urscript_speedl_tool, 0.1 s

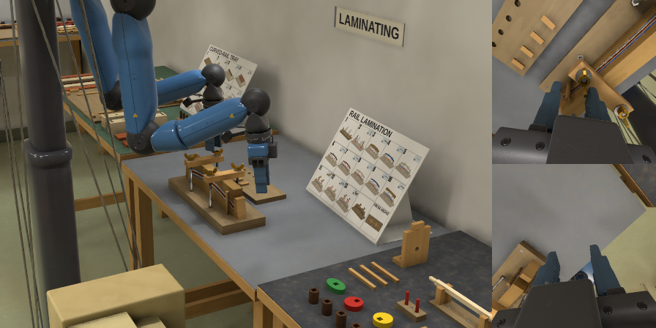R 50 738 1760, 10 100 -2, -15 0 -99, 44. L -96 772 2163, 0 100 0, -49 0 -87, 36. Base. Camera 935, 0 36 93, 100 -1 0

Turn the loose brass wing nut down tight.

speedl(in_tool([0.000, 0.000, 0.000, 0.00, 0.00, 0.00]), a=5) # right
rq_move(135) # right
speedl(in_tool([0.010, -0.090, -0.007, -0.04, 0.00, -0.22]), a=5) # left
rq_move(158) # left
set_base([0.000, 0.000, 0.00])
